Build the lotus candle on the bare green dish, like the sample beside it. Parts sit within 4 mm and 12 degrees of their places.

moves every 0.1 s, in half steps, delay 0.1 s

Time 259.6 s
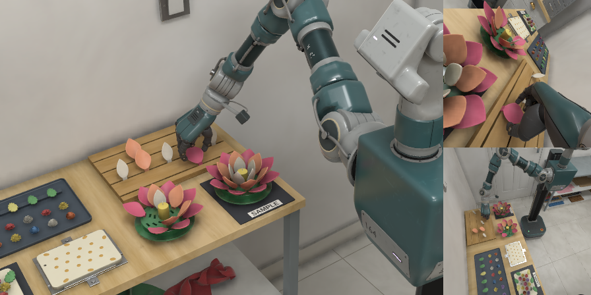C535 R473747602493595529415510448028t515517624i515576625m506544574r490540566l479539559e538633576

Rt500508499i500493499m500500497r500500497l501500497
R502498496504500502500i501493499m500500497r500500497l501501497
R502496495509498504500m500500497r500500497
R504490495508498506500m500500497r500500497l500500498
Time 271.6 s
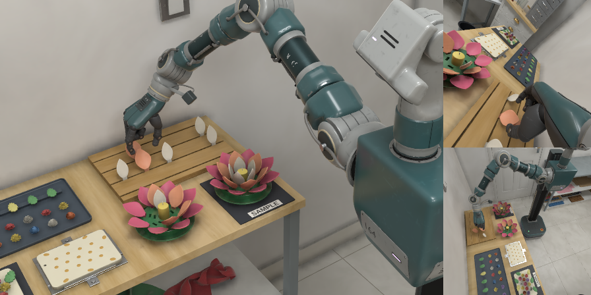C535 R442735595492599508415498448032t515514624i515579625m507544574r490540566l479539559e520638571

hold
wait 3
R503498499
R502500501
R498504505
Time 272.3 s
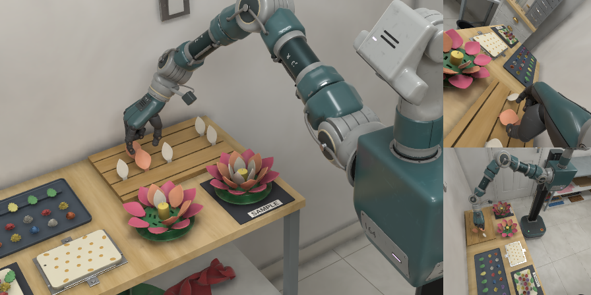C535 R442736595492599509415498448032t515514624i515579625m507544574r490540566l479539559e520638571

R494512508497500501500
R494524508
R497532507
R501534503
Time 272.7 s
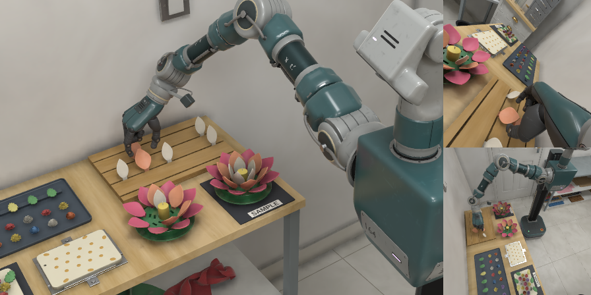C535 R440741597492599507415497448032t515514624i515579625m507544574r490540566l479539559e518644573

R503530499
R501520498
R501510498
hold
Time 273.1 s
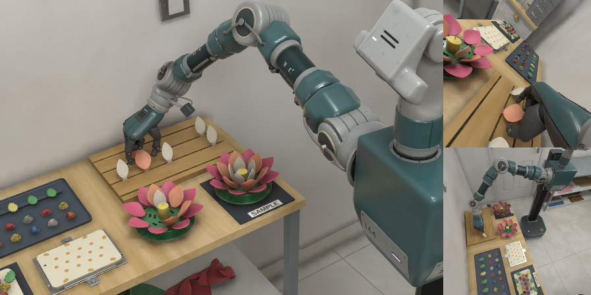C535 R440746597492599507415497448032t515514624i515579625m507544574r490540566l479539559e518648574

hold
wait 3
R505500498t500502500i500498500
Rt501506500i501494500m500500498r500500498l500500498
Rt500505500i500495500m499500500r500500501l501500500
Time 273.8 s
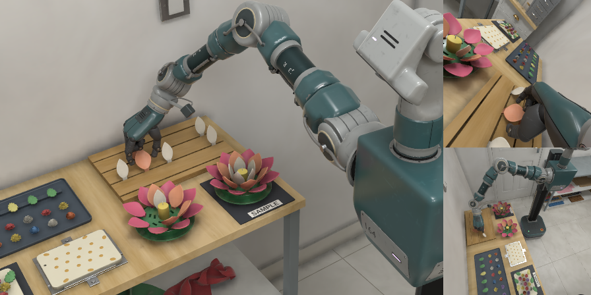C535 R440746597492599507415497448029t515516624i515576625m507544574r490540565l479539559e518648574

Rt500504500i500495500m500500501r500500501l500500501
Rt500499500i500499500m500500501
Rt500504500i500495499r500500499l500500499
Rt501507499i501493499m500500497r500500497l501500497
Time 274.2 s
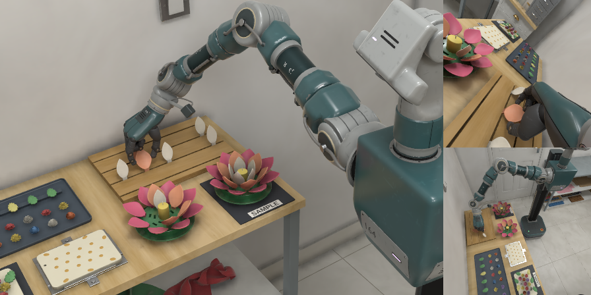C535 R440746597492599507415497448025t515518624i515573625m506544574r490540566l478539560e518648574

hold
R504498495503500503500t501508499i501493499m500500497r500500497l501501497
R505496493508500506500t500507499m500500497r500500497
R507490494509500504500m500500497l500500498
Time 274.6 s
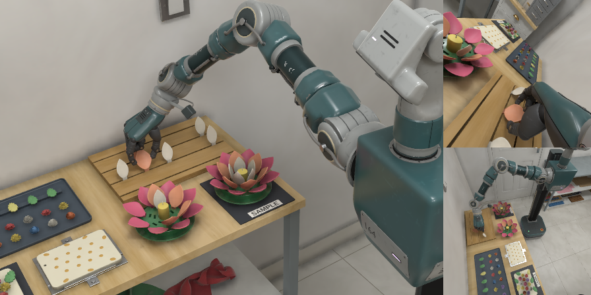C535 R440746597490599510415496448023t515520624i516572625m506544570r490540562l479540556e519646574

R506488496505500502500m500500497r500500497l500500498
hold
Rm500500497r500501498l500501498
hold
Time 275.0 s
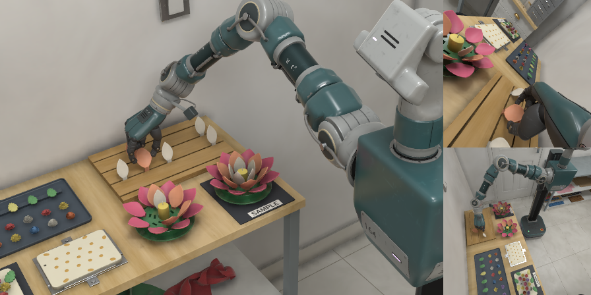C535 R440744597489599512415497448023t515520624i516572625m506544567r490540560l479540554e520644574

R503498499
Rt501507499i500493499m500501499r500501499l500501499
hold
hold
hold
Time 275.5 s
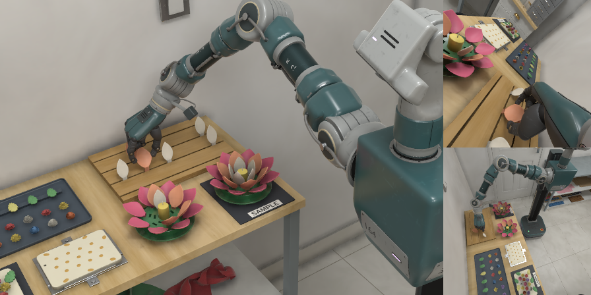C535 R440744597489599512415497448024t515520624i515572625m506545565r490541558l478541552e520644574

R503496499502500501500
R503492499
R503486497
R503482497
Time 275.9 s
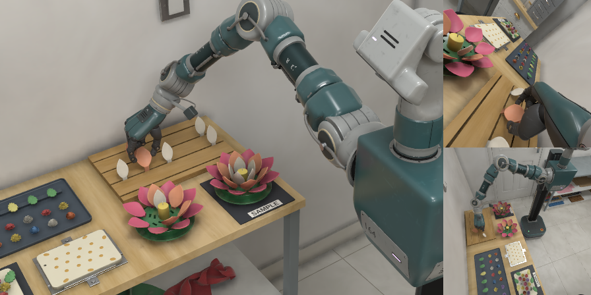C535 R440743597489598513415497448024t515520624i515572625m506545565r490541558l478541552e520643574

R503478497
R503472497
R503464499
R503460499
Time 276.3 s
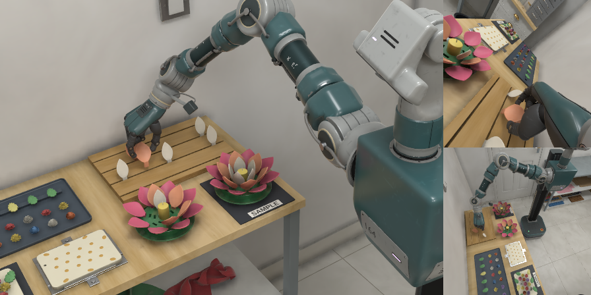C535 R441739597489598513415497447024t515520624i515572625m506545565r490541558l478541552e520640573

R501458498e497478488
R502460496e495480487
R502462495500498500500e498484490
R505468489500490500500e500490496
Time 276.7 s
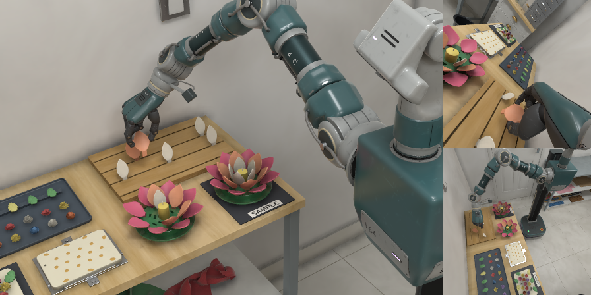C535 R440730597488598513415497447024t515520624i515572625m506545565r490541558l478541552e521633569

R507476479499480502500e499496497
R509486460497464501500e497506501
R512492444498448499500
R513496431498434499500
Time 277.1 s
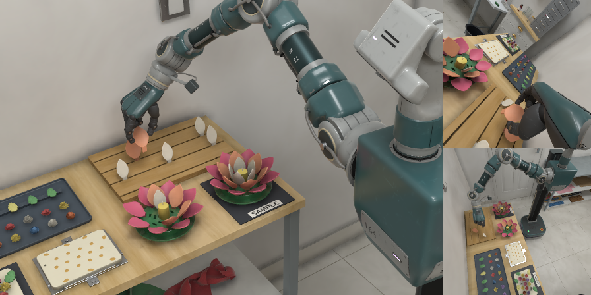C535 R441726592486598510424496435024t515520624i515572625m506545565r490541558l478541552e521632569

R515498421498426499500t499507499r500501499
R515498417496422498500
R515498417497420497500
R515498417499420497500
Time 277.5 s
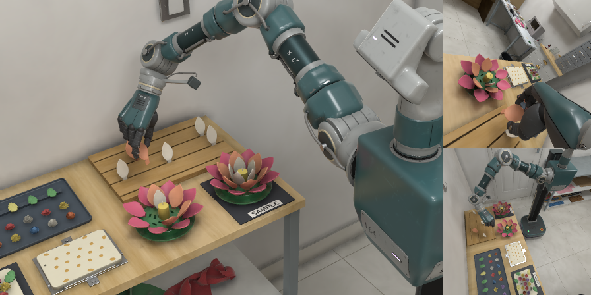C535 R444726573484599500475496403024t514520624i515572625m506545565r490542557l478541552e516636569

R515498417499420497500e456524485
R515498417499420497500e450518476
R513498416499422497500e446514468
R512498418497424497500e447510461
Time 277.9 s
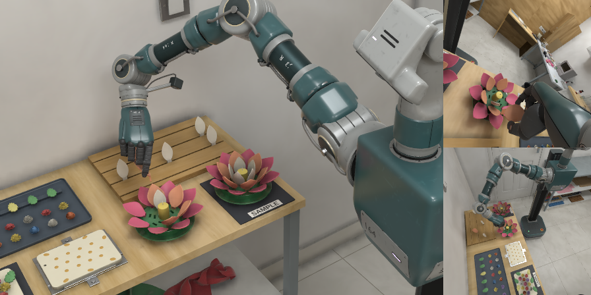C535 R446726555489599492535496406024t514520624i515572625m506545565r490542557l478541552e507638563

R514498423499428497500e449504458
R510500437499442497500e455502458
R509504454498458499500
R508508473500474500500
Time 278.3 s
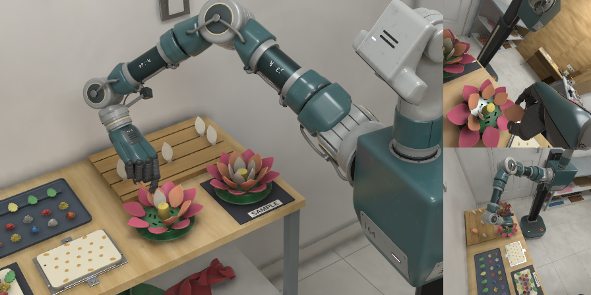C535 R448726540496599488574495433024t514520624i515572625m506545565r490542557l478541552e498638555

R506506487500488500500
R502502495
Rt502507499
R503498497500500500500
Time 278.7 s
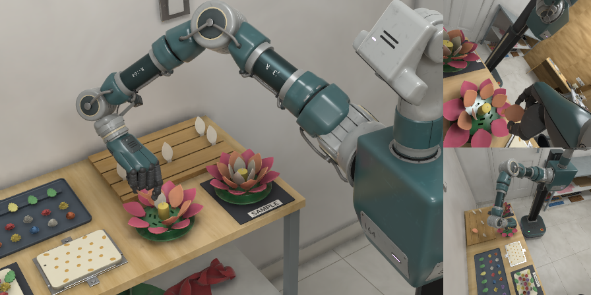C535 R448727537497599488580495440024t514520624i515572625m506545565r490542557l478541552e497638554

hold
hold
hold
R503500499
R503506499
